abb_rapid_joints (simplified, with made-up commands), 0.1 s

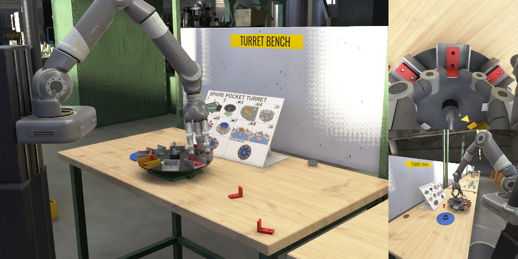R joints -33 34 -10 111 -8 35 104, 556 194 973, 11 -5 -99, 1 -100 5, 16, tips 0 -22 175, 30 98 175, 0 17 177, -30 95 176. Torso joints 860. Base. Camera 675 -1547 1450, -8 97 -23, 100 8 -3
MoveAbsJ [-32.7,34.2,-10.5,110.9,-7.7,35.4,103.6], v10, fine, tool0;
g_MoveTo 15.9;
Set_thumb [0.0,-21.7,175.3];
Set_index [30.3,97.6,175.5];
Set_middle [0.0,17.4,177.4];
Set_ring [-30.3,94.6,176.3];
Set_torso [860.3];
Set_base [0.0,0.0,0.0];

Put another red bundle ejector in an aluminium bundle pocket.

MoveAbsJ [-33.0,34.6,-10.7,111.2,-7.6,34.2,104.2], v20, fine, tool0;
g_MoveTo 1.2;
Set_thumb [0.0,-6.5,169.3];
Set_index [30.3,97.2,175.6];
Set_middle [0.0,-6.1,166.9];
Set_ring [-30.3,95.0,176.1];
